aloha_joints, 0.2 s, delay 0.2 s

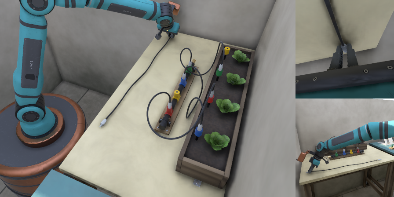R joints -33 16 96 32 45 -62, 709 528 20, 14 54 -83, -97 23 -1, 12. Camera 843 -642 762, -15 66 -74, 97 23 0
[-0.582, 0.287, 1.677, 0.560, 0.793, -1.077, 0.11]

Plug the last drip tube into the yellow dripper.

[-0.583, 0.270, 1.508, 0.184, 1.028, -0.937, 0.00]
